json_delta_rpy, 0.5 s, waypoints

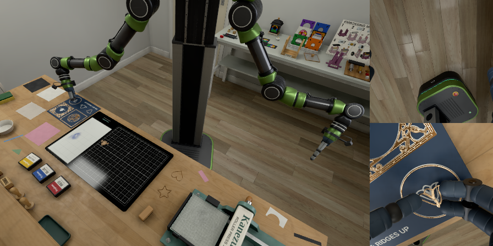R 109 -749 17, 1 -1 -100, -82 -58 0, 17, tips 0 -18 128, 12 16 131, -12 16 131. L 311 714 88, 1 1 -100, 76 -64 0, 126, tips 0 75 145, 12 -74 147, -12 -74 147. Base. Camera 1044 96 898, -70 -8 -71, -15 99 4

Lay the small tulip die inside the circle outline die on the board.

{"right": {"position": {"x": -1.3, "y": 1.4, "z": -15.1}, "rotation": {"roll": 0.4, "pitch": 0.4, "yaw": 0.0}, "grip": 0.02, "thumb": {"thumb_x": 0.0, "thumb_y": 5.5, "thumb_z": -2.4}, "index": {"index_x": 0.0, "index_y": -4.1, "index_z": -1.9}, "middle": {"middle_x": 0.0, "middle_y": -3.5, "middle_z": -1.6}}, "left": {"position": {"x": 0.2, "y": 0.7, "z": -0.8}, "rotation": {"roll": -0.1, "pitch": 0.0, "yaw": 0.0}}}
